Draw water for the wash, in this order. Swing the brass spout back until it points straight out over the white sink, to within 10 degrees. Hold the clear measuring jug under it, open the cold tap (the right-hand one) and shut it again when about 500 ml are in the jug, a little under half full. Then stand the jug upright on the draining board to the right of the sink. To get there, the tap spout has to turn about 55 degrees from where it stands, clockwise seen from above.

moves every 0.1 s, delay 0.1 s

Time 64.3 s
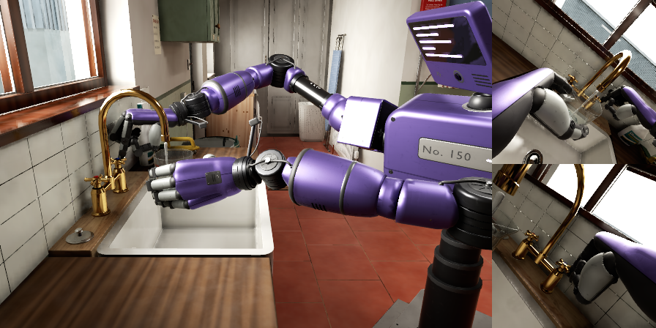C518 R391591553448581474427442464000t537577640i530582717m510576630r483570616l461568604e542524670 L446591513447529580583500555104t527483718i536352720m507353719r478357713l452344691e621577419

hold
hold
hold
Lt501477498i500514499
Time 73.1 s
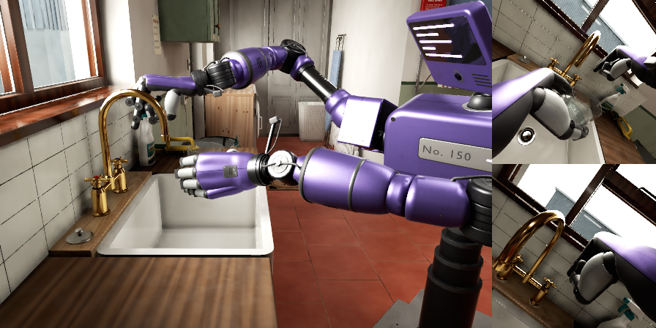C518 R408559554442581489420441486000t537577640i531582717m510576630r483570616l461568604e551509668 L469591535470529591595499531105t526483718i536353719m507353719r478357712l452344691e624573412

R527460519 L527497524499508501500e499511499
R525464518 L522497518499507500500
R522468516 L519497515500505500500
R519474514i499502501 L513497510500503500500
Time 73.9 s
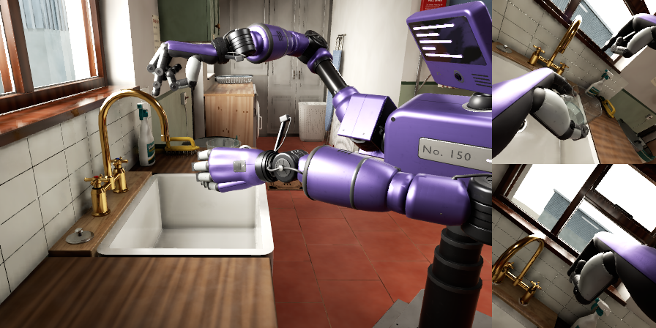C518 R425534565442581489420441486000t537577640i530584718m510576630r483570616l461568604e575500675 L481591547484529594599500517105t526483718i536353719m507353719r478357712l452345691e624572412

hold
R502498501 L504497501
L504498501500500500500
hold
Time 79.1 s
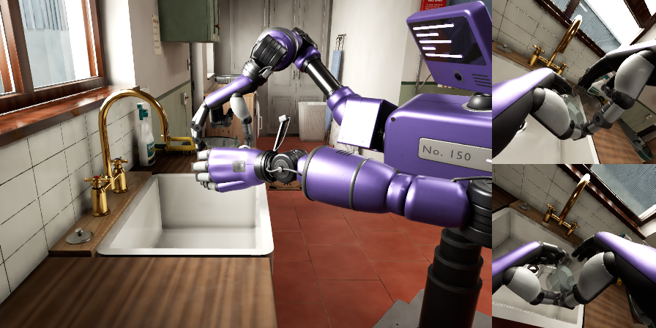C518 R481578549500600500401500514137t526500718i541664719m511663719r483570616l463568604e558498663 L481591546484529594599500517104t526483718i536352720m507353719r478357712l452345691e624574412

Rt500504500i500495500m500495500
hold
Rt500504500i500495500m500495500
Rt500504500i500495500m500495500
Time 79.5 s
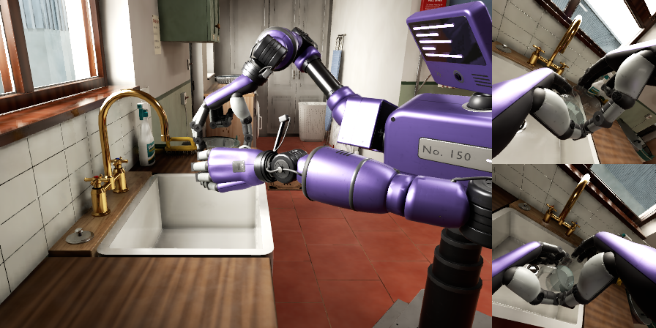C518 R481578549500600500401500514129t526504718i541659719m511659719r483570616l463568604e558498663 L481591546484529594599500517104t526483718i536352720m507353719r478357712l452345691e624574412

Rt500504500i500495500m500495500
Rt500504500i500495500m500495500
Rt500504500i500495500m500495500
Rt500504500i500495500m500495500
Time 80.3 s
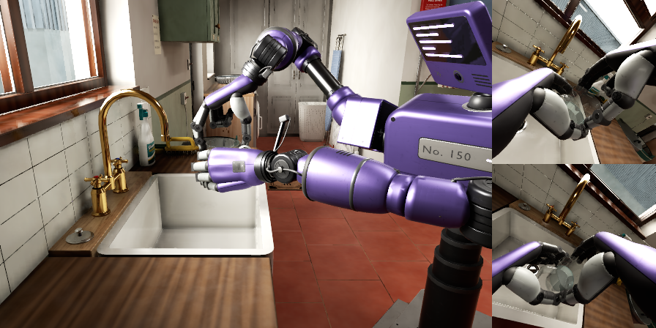C518 R481578549500600500401500514114t527512718i541653719m511652719r483570616l463568604e558498663 L481591546484529594599500517105t525483718i536353720m507353719r478357712l452345691e624574412

Rt500514500i500490500m499490499r500500495l501501496
Rt501521499i499487500m499487498r500500495l501501495
Rt501522499m500489499r500500495l501501496
Rt501523499i499487500m500487499r500501495l501501496
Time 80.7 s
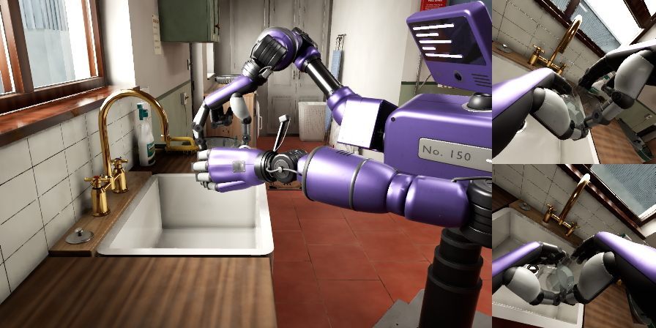C518 R481578549500600500401500514110t526514718i541650719m511650719r483570611l463569600e558498663 L481591546484529594599500517105t525483718i536353720m507353719r478357712l452345691e624574412

Rr500501495l501501496
Rr500501495l501501496
Rr499501495l500501496
Rr499501495l500501496 L503498502t502488500i500506500m500503500r500501500
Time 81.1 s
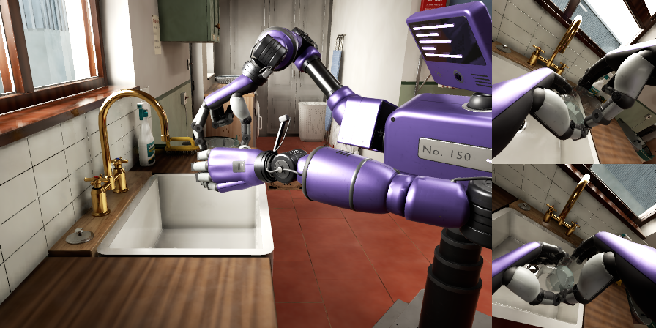C518 R481578549500600500401500514109t526514718i541650719m511649719r483571604l463571594e558498663 L481591546484529594599500517105t525484718i536353720m507353719r478357712l452345691e624574412

Lt499500500i500501500m500501500r500501500
Rr500502497l500501497 Lt500501500i500498500m500498500r500498500l500498500
L504498501t500502500i500497500m500497500r500497500l500497499
Rr500502498l500501498 Lt501502500i500496500m500496500r500495500l500496499
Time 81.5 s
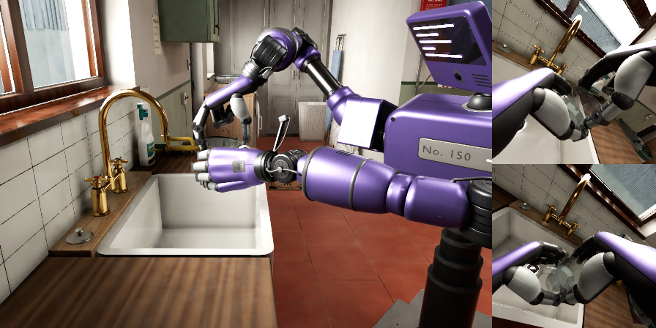C518 R481578549500600500401500514109t526514718i541649719m511649719r483573600l462572590e558498663 L481591547484529594599500517109t524486718i536351720m507352719r478356712l452343691e624574412

Rr499503498 Lt502507500i500493500m500492500r500488500l500493497
Lt502514500i500488500m500488500r500482500l500489496
Lt501511500i501491500m500490500l500493497
Lt500505500l500499500
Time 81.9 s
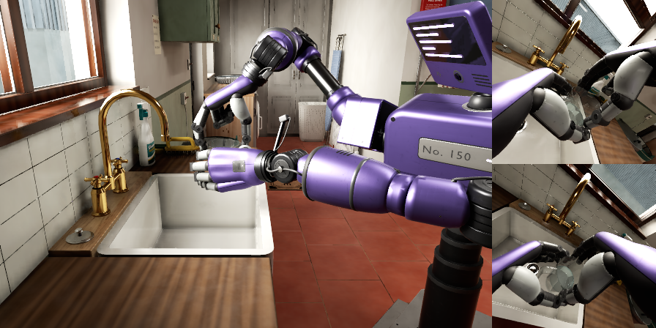C518 R481579549500600500401500514109t526514718i541649719m511649719r482575598l461573589e558498663 L481591546484529594599500517131t526497718i536340720m507340720r478340713l452333687e624574412

hold
L504499499t500507500i500492500m500492500r500492500l500496498
L505498493
R501497505 L506497485
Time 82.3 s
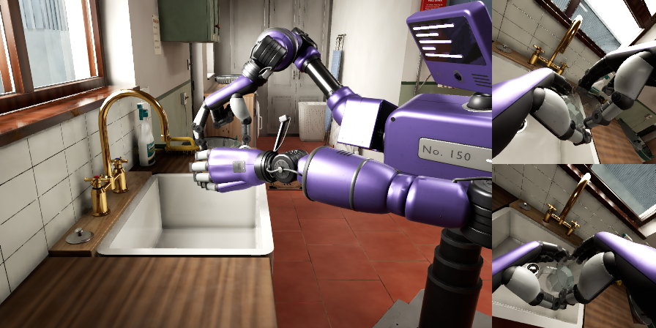C518 R481579549500600500401500514109t526514718i541649719m511649719r482575598l461573589e558498663 L481591546484529594599500517145t526504718i537333720m507333720r478332713l452331686e624574411

R501497511 L507496477r500499500
R501496519 L509496471e511523478
R500496528 L510495465e513524475
R500496535e511505511 L510495464
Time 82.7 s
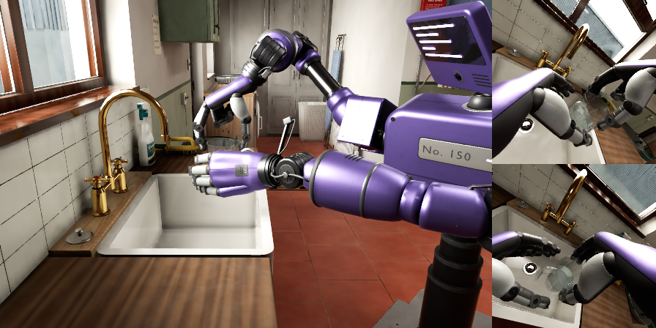C518 R481579554500600499401500514109t526514718i542649719m511649719r482575598l461573589e559501667 L483590534483529594598500518150t526507718i537331720m507330719r478329713l452329685e627574403

R500496541e518502512 L508496468
R500495545e517506514 L508496474e509523485
R499495547e515507513 L506496479e508515488
R500496548e516505510 L506496484e506519492
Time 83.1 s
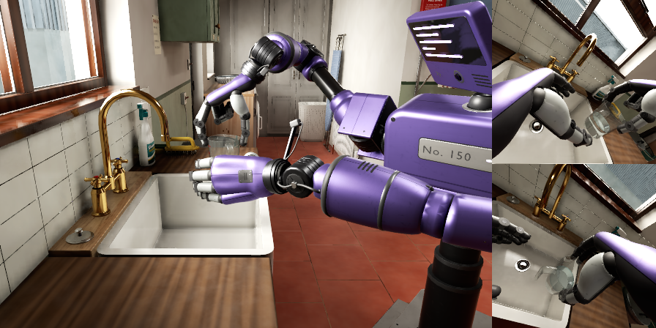C518 R480579571501600497401501513109t526514718i542649719m511649719r482575598l461573589e570510680 L485589519483529594598500518150t526507718i537331720m507330719r478329713l452329685e633576393

R500495548e517503509 L505497489500500500500e503524496
R500495550e518502508 L504497492e502523498
R499495551 L503497497
R500496551
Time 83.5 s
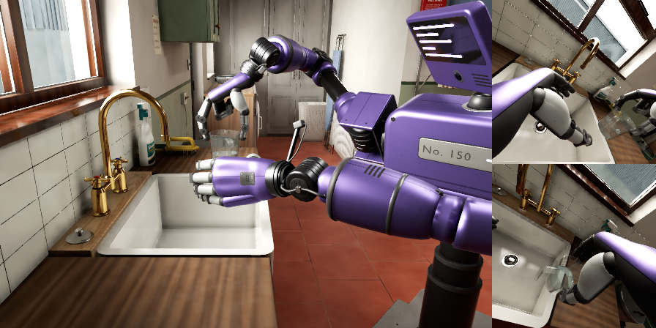C518 R479579592501600497401501513109t526514718i542649719m511649719r482575598l461573589e586519691 L486588514483529594598500518150t526507718i537331720m507330719r478329713l452329685e636576389

R499495548
R499495545e509504503
R500496540e500509504
R500499534e497507503
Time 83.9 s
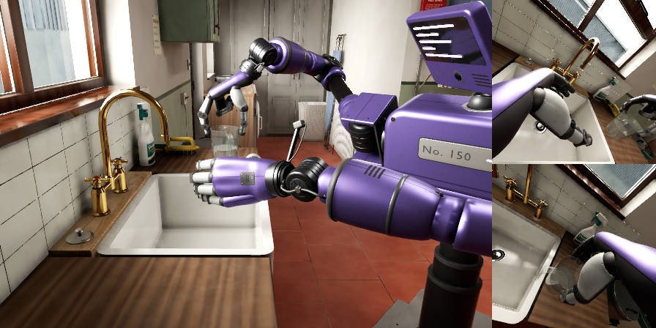C518 R479579612500600498401501513109t526514718i542649719m511649719r482575598l461573589e600526697 L486589514484529594598500517150t526507718i537331720m507330719r478329713l452329685e636577389

R500502526e493502500
R502505518e485508501
R501508511e478513502
R501511506e478507499
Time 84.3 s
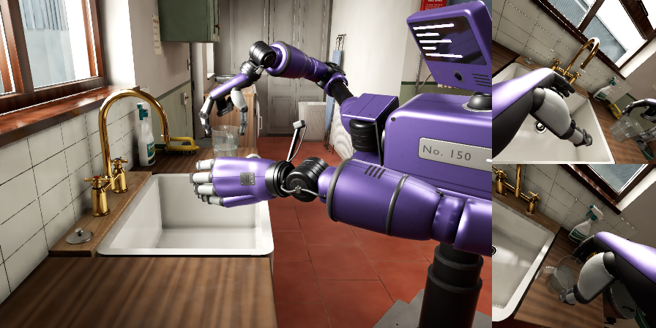C518 R478582622500600498401500514109t526514718i542649719m511649719r482575598l461573589e605534701 L486589514483529594598500517150t526507718i537331720m507330719r478329713l452329685e636577389

R501510502
R501505501
R501500501
hold
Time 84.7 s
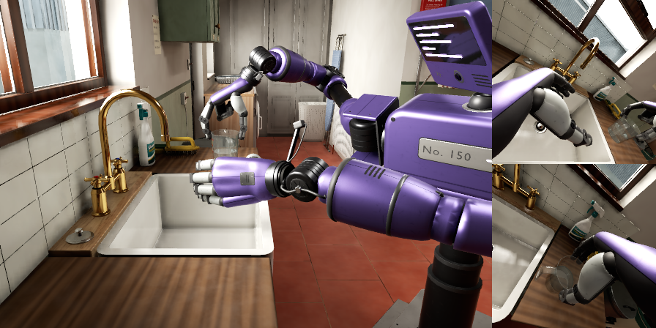C518 R478586623500600500401500514109t526514718i542649719m511649719r482575598l461573589e604538702 L486588514483529594598500517150t526507718i537331720m507330719r478329713l452329685e636577389

hold
hold
hold
hold
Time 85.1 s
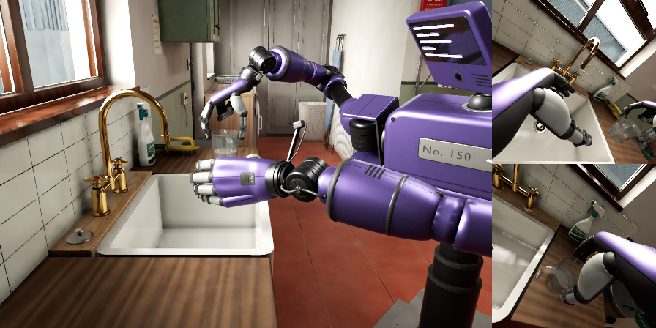C518 R478586623500600500401500514109t526514718i542649719m511649719r482575598l461573589e604537702 L486589514483529594598500517150t526507718i537331720m507330719r478329713l452329685e636577389

L502498502
hold
hold
hold
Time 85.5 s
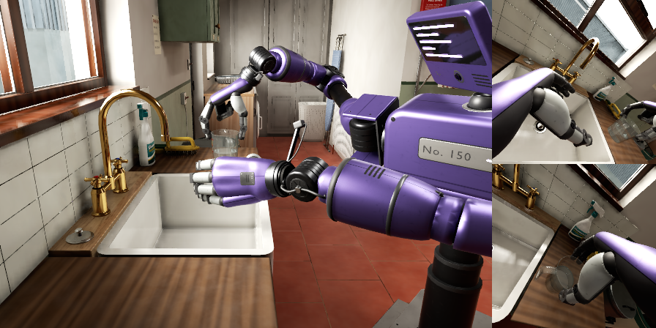C518 R478586623500600500401500514109t526514718i541649719m511649719r482575598l461573589e604537702 L486588514483529594598500517150t526507718i537331720m507330719r478329713l452329685e636577389

Rt501517500i499491500m500492499
Rt500505500i500497500m500498500
Rt500499500i500501500m500501500l500500501
Rt500498500i500502500m500502500l500500501
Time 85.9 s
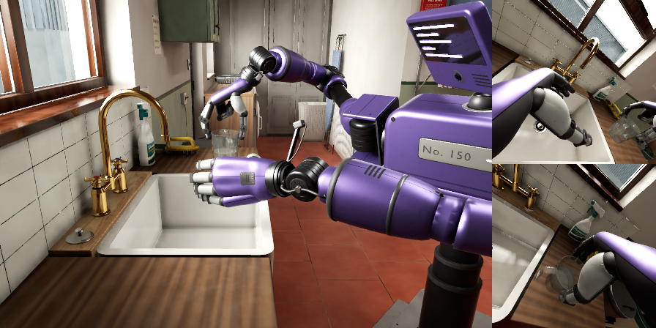C518 R478586623500600500401500514111t526513718i542650719m511650720r482575598l461573589e604537702 L486588514483529594598500517150t526507718i537331720m507330719r478329713l452329685e636577389

Rt500497500i500503500m500503500l501500500
Rt501496500i500504500m500504500r500499501l501500500
Rt500491500i500510500m500511500r500500505l501499503
Rt500492500i500508500m500509500r500499507l502496509
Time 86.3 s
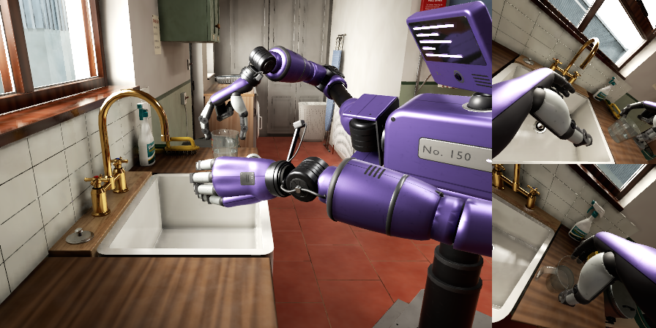C518 R478586623500600500401500514120t526509718i542655719m511655719r482575599l461573589e604537702 L486588514483529594598500517150t526507718i537331720m507330719r478329713l452329685e636577389

Rm500505500r500497512l501498506
Rl502496506
R501498501t500494500i500505500m500505500r500499504l502497505
R501493501i500506500m500506500r500500504l501498505
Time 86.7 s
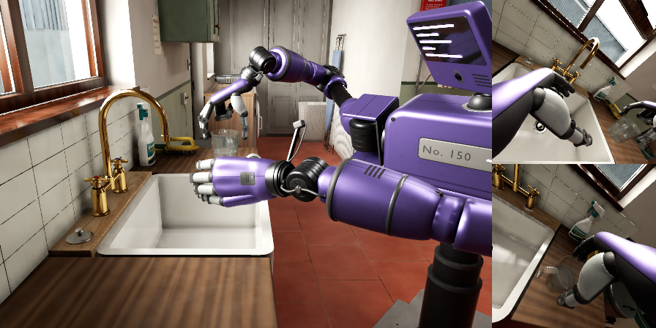C518 R478586623500600500401500514134t526502718i542662720m511662720r483572611l462568598e604537702 L486588514483529594598500517150t526507718i537331720m507330719r478329713l452329685e636577389

R501487501
R502479501r500499503l500501502
R502474501r500499502l501501502
R503471501
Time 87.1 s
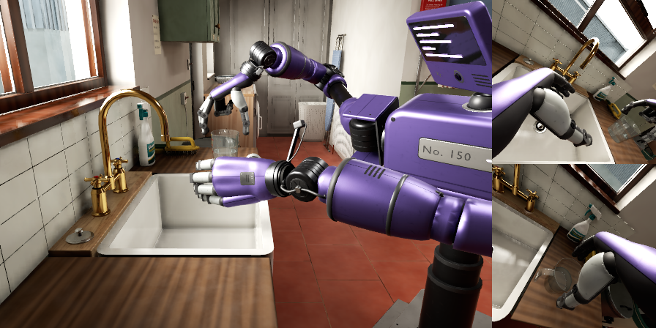C518 R479579623500600500401500514145t526496718i542667720m511668720r483571615l462567603e603536701 L486588514484529594598500517150t526507718i537331720m507330719r478329713l452329685e636577389

R507471501
R512469501
R517468501
R518471501e483495496
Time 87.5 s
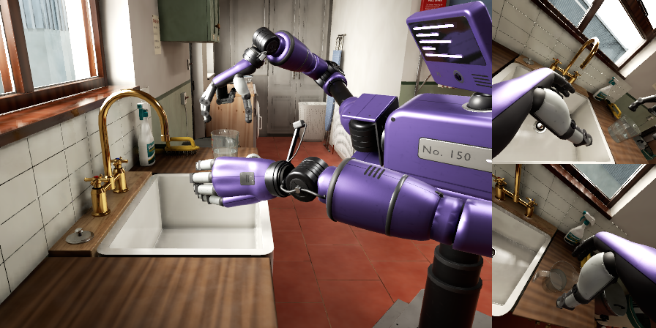C518 R482566623500600500401500514145t526496718i542667720m511668719r483571616l463568604e603533700 L486588515484529594599500517150t526507718i537331720m507330719r478329713l452329685e636577389

R517475501e473507499
R514481501e474502497
R512485501
R510488501
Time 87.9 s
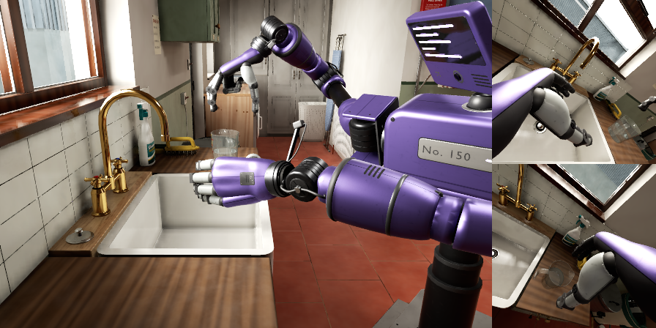C518 R489557623499600500401499515145t526496718i542667720m511668719r483571616l463568604e602536701 L486589515484529594599500517150t526507718i537331720m507330719r478329713l452329685e636577389

R506491501
hold
R502499501
hold
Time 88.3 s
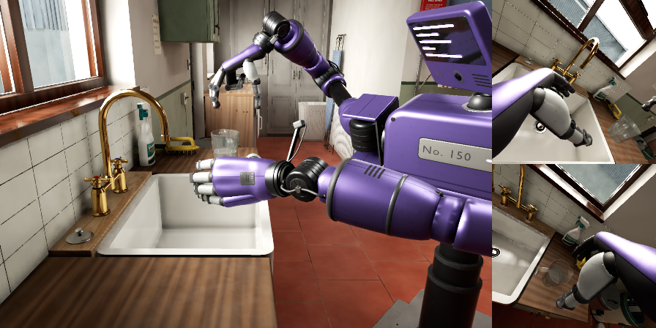C518 R491554623500600500401500514145t526496718i542667720m511668719r483571616l463568604e602535701 L486588514484529594598500517150t526507718i537331720m507330719r478329713l452329685e636577389

hold
hold
hold
R500500501
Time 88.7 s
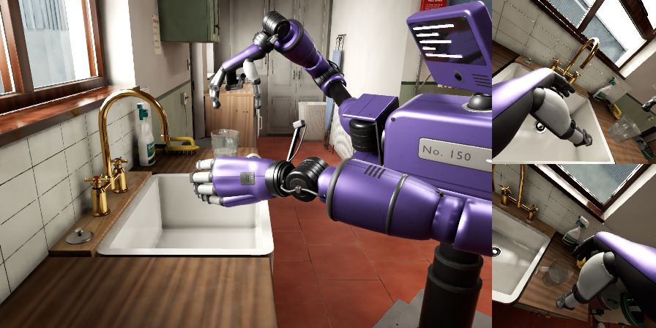C518 R491554623500600500401500514145t526496718i542667720m511668719r483571616l463568604e602535701 L486588514483529594598500517150t526507718i537331720m507330719r478329713l452329685e636577389

hold
hold
hold
hold
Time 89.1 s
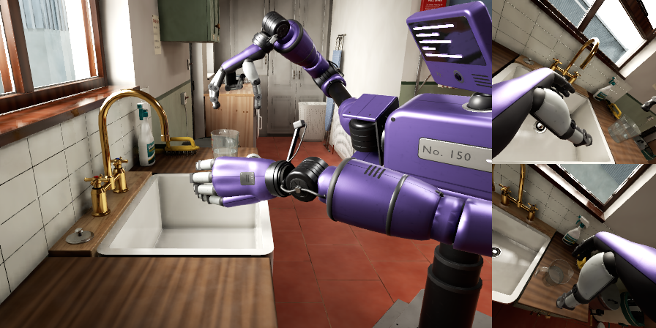C518 R491554623500600500401500514145t526496718i542667720m511668719r483571616l463568604e602535701 L486588514483529594598500517150t526507718i537331720m507330719r478329713l452329685e636577389

hold
hold
hold
hold
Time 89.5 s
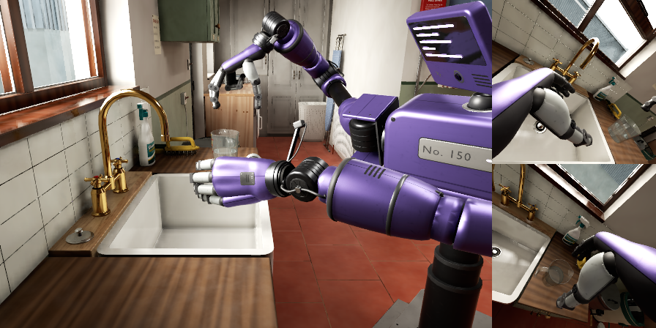C518 R491554623500600500401500514145t526496718i542667720m511668719r483571616l463568604e602535701 L486588514483529594598500517150t526507718i537331720m507330719r478329713l452329685e636577389

hold
hold
hold
hold
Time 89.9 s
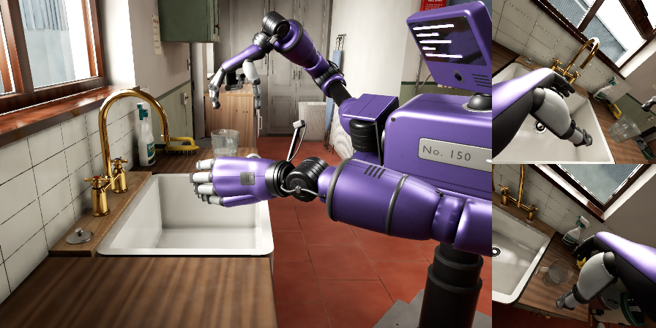C518 R491554623500600500401500514145t526496718i542667720m511668719r483571616l463568604e602535701 L486588514483529594598500517150t526507718i537331720m507330719r478329713l452329685e636577389

hold
hold
hold
hold
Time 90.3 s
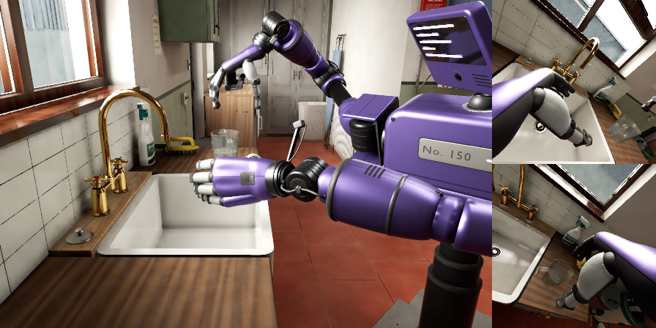C518 R491554623500600500401500514145t526496718i542667720m511668719r483571616l463568604e602535701 L486588514483529594598500517150t526507718i537331720m507330719r478329713l452329685e636577389

done
